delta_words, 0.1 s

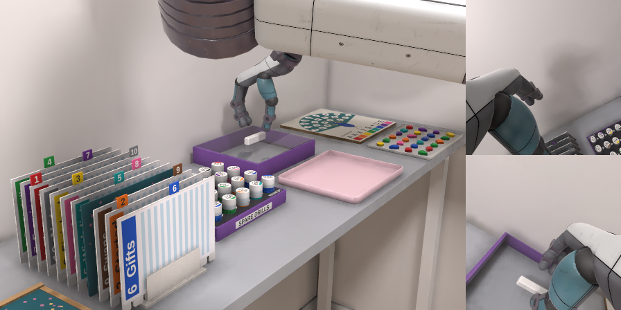R 54 430 1479, 0 100 -1, -77 1 64, 44, tips 22 25 153, 30 89 155, 6 91 154. L -91 0 1069, 0 100 0, 82 0 -57, 119, tips 22 14 152, 30 -130 154, 6 -130 154. Camera 1325, 0 33 94, 100 0 0

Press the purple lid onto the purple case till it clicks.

R near 1 tipaway 1 close 2t500499500i500499500m500499500 L up 1 near 1
